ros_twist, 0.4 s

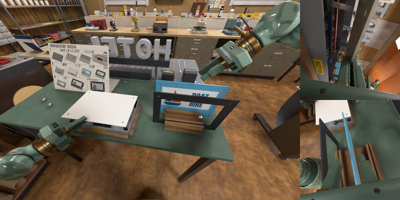R 525 -204 254, 10 65 -76, 99 -17 -2, 36. L 434 289 84, 80 -60 -2, 2 -1 100, 3. Base. Head 0 44. Camera 180 0 450, 72 0 -69, 0 -100 0

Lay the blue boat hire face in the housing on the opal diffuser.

right_twist: {linear: {x: -0.001, y: -0.004, z: -0.001}, angular: {x: -0.02, y: -0.02, z: 0.00}}
right_gripper: {position: 0.036}
left_twist: {linear: {x: -0.001, y: 0.001, z: -0.001}, angular: {x: 0.00, y: 0.00, z: 0.00}}
left_gripper: {position: 0.001}
cmd_vel: {linear: {x: 0.000, y: 0.000}, angular: {z: 0.000}}
head: {pan: 0.00, tilt: 0.00}
